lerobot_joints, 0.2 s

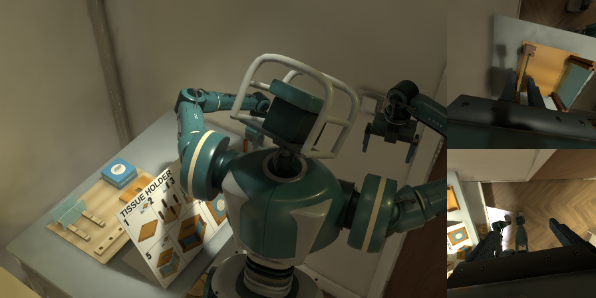R joints 113 56 -92 121 -70 98 -113, 361 -209 1132, 0 0 -100, 0 -100 0, 110. L joints 81 35 -108 70 92 -66 -67, 544 242 842, 0 -1 -100, -97 24 0, 24. Torso joints 443. Base. Camera -733 -196 2117, 66 30 -69, 39 -92 -3
{"right_j1.pos": 113.4, "right_j2.pos": 55.6, "right_j3.pos": -92.2, "right_j4.pos": 121.2, "right_j5.pos": -69.7, "right_j6.pos": 97.7, "right_j7.pos": -113.3, "right_grip.pos": 100, "left_j1.pos": 81.5, "left_j2.pos": 34.6, "left_j3.pos": -108.2, "left_j4.pos": 70.0, "left_j5.pos": 91.5, "left_j6.pos": -65.9, "left_j7.pos": -67.5, "left_grip.pos": 22, "t1.pos": 442.8, "forward.pos": 0.0, "left.pos": 0.0, "turn_left.pos": 0.0}

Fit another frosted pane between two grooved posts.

{"right_j1.pos": 113.4, "right_j2.pos": 55.6, "right_j3.pos": -92.2, "right_j4.pos": 121.2, "right_j5.pos": -69.7, "right_j6.pos": 97.7, "right_j7.pos": -113.3, "right_grip.pos": 100, "left_j1.pos": 83.9, "left_j2.pos": 36.9, "left_j3.pos": -107.4, "left_j4.pos": 73.4, "left_j5.pos": 91.7, "left_j6.pos": -68.4, "left_j7.pos": -66.3, "left_grip.pos": 22, "t1.pos": 442.7, "forward.pos": -0.2, "left.pos": 0.0, "turn_left.pos": 0.0}
